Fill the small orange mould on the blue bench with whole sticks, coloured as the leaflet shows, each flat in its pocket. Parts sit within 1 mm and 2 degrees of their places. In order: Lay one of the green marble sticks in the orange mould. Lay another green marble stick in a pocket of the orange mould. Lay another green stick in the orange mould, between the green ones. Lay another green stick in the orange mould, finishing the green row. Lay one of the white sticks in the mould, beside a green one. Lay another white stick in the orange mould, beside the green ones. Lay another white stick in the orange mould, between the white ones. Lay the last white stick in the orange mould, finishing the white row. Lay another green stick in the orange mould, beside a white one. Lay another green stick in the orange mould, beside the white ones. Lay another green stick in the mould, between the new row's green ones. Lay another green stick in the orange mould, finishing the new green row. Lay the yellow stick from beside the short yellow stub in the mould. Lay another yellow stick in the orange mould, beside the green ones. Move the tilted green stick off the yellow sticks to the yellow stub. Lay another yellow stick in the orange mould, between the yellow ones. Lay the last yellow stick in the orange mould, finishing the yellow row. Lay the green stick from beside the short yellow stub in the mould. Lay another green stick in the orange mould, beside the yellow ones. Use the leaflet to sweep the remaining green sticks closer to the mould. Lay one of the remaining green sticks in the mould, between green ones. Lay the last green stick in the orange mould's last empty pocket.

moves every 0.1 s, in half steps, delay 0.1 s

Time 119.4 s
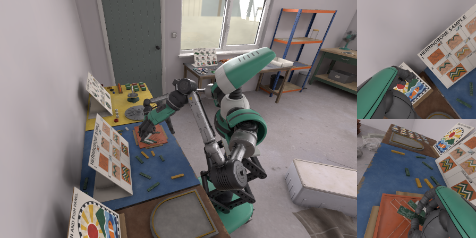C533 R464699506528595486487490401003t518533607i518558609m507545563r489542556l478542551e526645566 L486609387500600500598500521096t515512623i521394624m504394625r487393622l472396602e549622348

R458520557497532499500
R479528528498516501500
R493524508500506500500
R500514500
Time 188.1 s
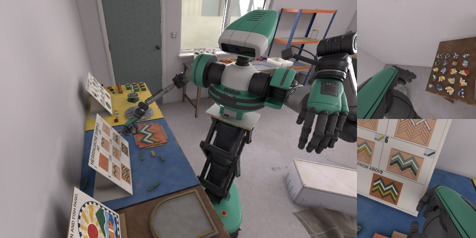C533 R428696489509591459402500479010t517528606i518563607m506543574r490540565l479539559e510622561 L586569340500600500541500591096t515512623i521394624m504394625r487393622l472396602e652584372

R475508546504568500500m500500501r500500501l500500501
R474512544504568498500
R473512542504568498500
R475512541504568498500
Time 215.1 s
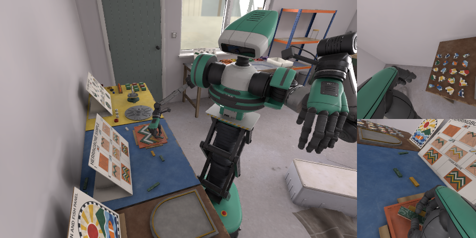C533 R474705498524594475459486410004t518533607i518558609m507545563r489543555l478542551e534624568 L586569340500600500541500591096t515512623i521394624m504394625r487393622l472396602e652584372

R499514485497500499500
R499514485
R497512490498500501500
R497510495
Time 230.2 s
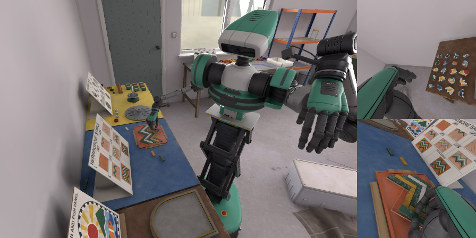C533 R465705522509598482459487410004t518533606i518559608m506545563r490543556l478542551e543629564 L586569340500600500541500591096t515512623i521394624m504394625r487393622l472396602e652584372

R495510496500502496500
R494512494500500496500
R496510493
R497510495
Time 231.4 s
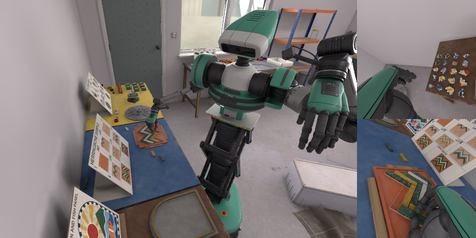C533 R463709522508598484458488410004t518533606i518559609m506545563r490543556l478542551e541631563 L586569340500600500541500591096t515512623i521394624m504394625r487393622l472396602e652584372

R499500503
Rt500504498i501495497
Rt500501499i500498499
Rt500499500i500501500
Rt500498500
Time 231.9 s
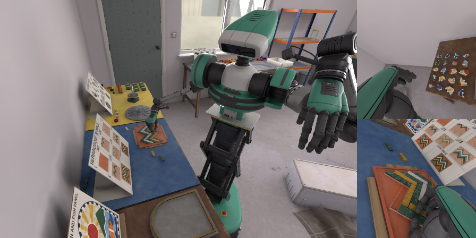C533 R463709522508598484458489410004t518533606i518559609m506545563r490543556l478542551e541631562 L586569340500600500541500591096t515512623i521394624m504394625r487393622l472396602e652584372

Rt500497501i500502500
Rt500497500i500503500
Rt500496500i499506500m500499502r500499501l500499501
Rt500498500m500499505r500499502
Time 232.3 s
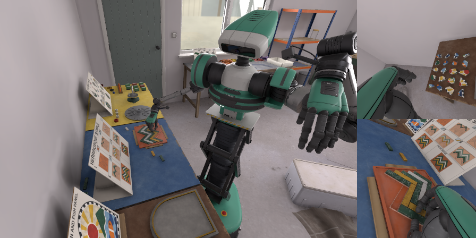C533 R463709522508598484458489410008t518530606i518562609m506545563r490543556l478542551e541631563 L586569340500600500541500591096t515512623i521394624m504394625r487393622l472396602e652584372

Rm500500506r500498506l500499504
Ri500500499m500500506r500499504l501499503
Rm500500506r500497504l501499506
Rm500499505r500498503
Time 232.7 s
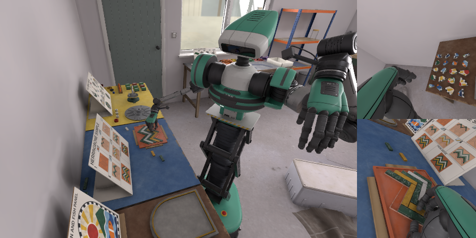C533 R463709522508598484458489410011t518528607i517565608m506544570r490541561l478540554e541631563 L586569340500600500541500591096t515512623i521394624m504394625r487393622l472396602e652584372

Rm500500502r500499503l500499504
Rm500500502r500500502l500500502
Rm500500501r500500502
R500496500r500501502
R500474500
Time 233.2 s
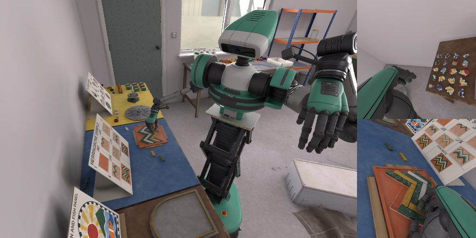C533 R463709522508598484458488410011t518528607i518565608m506544574r490539565l478539559e541631563 L586569340500600500541500591096t515512623i521394624m504394625r487393622l472396602e652584372

R500444496
R498410480e523482513
R499388464503500501500e529502495
R498380451504502503500e523512487
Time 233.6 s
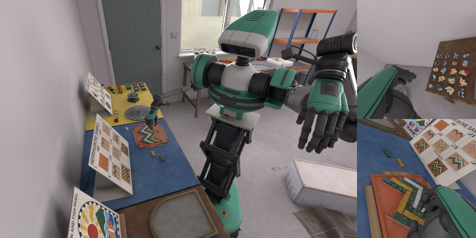C533 R463698520508598484458489410011t518528607i518565608m506544574r490540566l478539559e544628565 L586569340500600500541500591096t515512623i521394624m504394625r487393622l472396602e652584372

R496380443505502502500e508514489
R496382438505502502500e487502501
R492384436505500502500
R494384435505500502500
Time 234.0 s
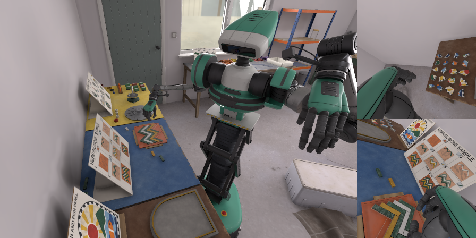C533 R462671508506599488457492410011t518528607i518565608m506544574r490540566l478539559e544629564 L586569340500600500541500591096t515512623i521394624m504394625r487393622l472396602e652584372

R494384435505502502500
R496384434504502503500
R496384434504500503500
R496384434505500502500
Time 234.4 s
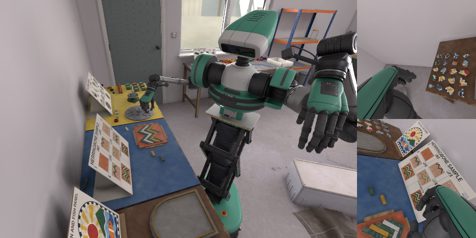C533 R461650496504600492457494410011t518528607i518565608m506544574r490540566l478539559e534626566 L586569340500600500541500591096t515512623i521394624m504394625r487393622l472396602e652584372

R494384435505502502500
R495386437505502502500
R497386436504502503500e386440480
R496384434504502503500e385420474
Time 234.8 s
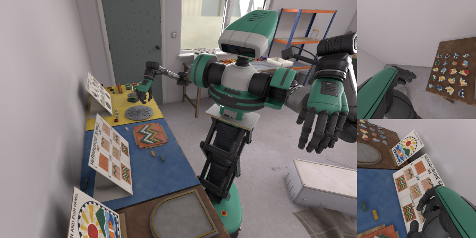C533 R460623481502600496456498410011t518528607i518565608m506544574r490540566l478539559e506616564 L586569340500600500541500591096t515512623i521394624m504394625r487393622l472396602e652584372

R496384431504502503500
R500388429503502501500
R501390427503504501500
R500390425503506501500
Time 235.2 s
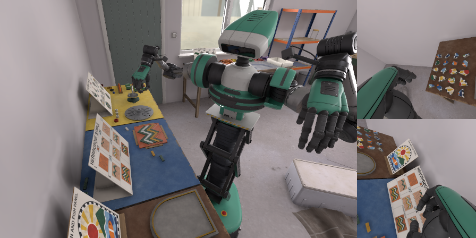C533 R459600467501600499454500411011t518528607i518565608m506544574r490540566l478539559e485597555 L586569340500600500541500591096t515512623i521394624m504394625r487393622l472396602e652584372

R503394426501506502500
R505408434498504501500
R505426447498504501500
R502448462500504500500
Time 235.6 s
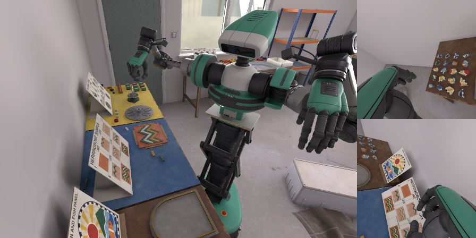C533 R460581454500600501451501413011t518528607i518565608m506544574r490540566l478539559e477580545 L586569340500600500541500591096t515512623i521394624m504394625r487393622l472396602e652584372

R503466476
R500482488
hold
hold
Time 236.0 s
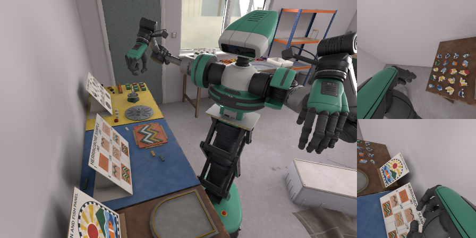C533 R460573448501600501450501413011t518528607i518565608m506544574r490540566l478539559e475571540 L586569340500600500541500591096t515512623i521394624m504394625r487393622l472396602e652584372

hold
B500500498
B500498492
B501496484
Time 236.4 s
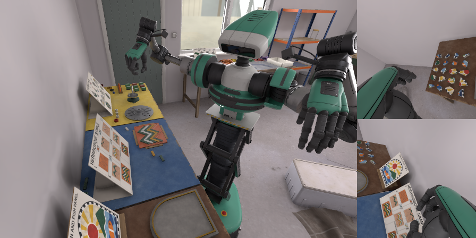C533 R460573448500600501450501414011t518528607i518565608m506544574r490540566l478539559e475571540 L585569340500600500542500591096t515512623i521394624m504394625r487393622l472396602e651584372

B501494475
B501492466
B501490457
B502488449
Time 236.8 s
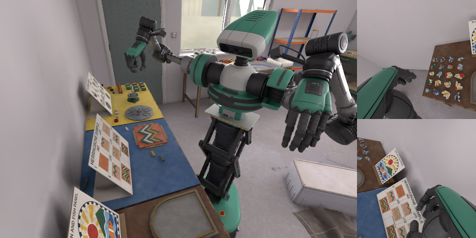C533 R456573458500600501444501417011t518528607i518565608m506544574r490540566l478539559e477571548 L574569341499600500548500588096t515512623i521394624m504394625r487393622l472396602e642584369

B502486442
B502484436
B502484430
B502482424
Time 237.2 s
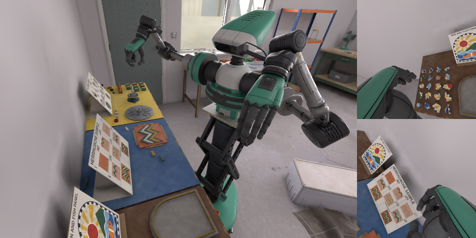C533 R450573482501600501431501427011t518528607i518565608m506544574r490540566l478539559e485571568 L548569348500600501561500579096t515512623i521394624m504394625r487393622l472396602e619584364

B502481420
B502480417
B502480415
B502479413
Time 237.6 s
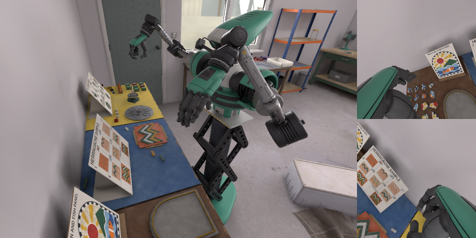C533 R448573516501600500417501444011t518528607i518565608m506544574r490540566l478539559e502572592 L513569364500600501577500564096t515512623i521394624m504394625r487393622l472396602e586584364

B502480413
B502480414
B503480415
B503480418
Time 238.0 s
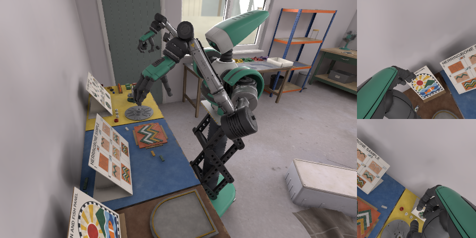C533 R456573558501600500405501469011t518528607i518565608m506544574r490540566l478539559e532572618 L477569394500600501592500540096t515512623i521394624m504394625r487393622l472396602e543584375

B502481421
B501482426
B502484431
B502485437
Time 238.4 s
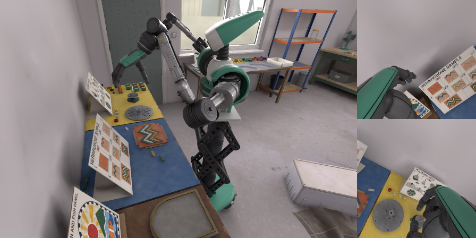C533 R468573586501600500401501489011t518528607i518565608m506544574r490540566l478539559e551572628 L456569421500600500598500521096t515512623i521394624m504394625r487393622l472396602e522584386

B502487443
B501489451
B501491459
B501492467
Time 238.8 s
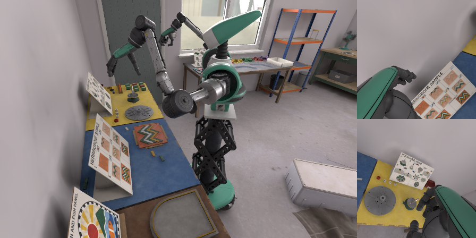C533 R485573608501600500400501507011t518528607i518565608m506544574r490540566l478539559e576572635 L443569448500600500600500503096t515512623i521394624m504394625r487393622l472396602e500584404

B501494476
B501496486
hold
hold
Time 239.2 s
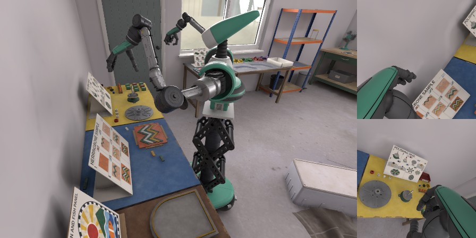C533 R491573615501600500401501513011t518528607i518565608m506544574r490540566l478539559e581572636 L440569458500600500600500497096t515512623i521394624m504394625r487393622l472396602e495584409

hold
hold
hold
hold
